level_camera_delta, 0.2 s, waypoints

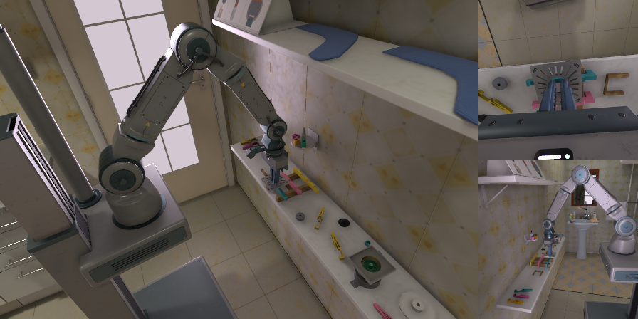R 61 684 799, 0 100 1, -40 -1 92, 8. Base. Camera 768, -6 59 81, 99 10 0

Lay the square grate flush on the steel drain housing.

R529496451501501500503 B500500500
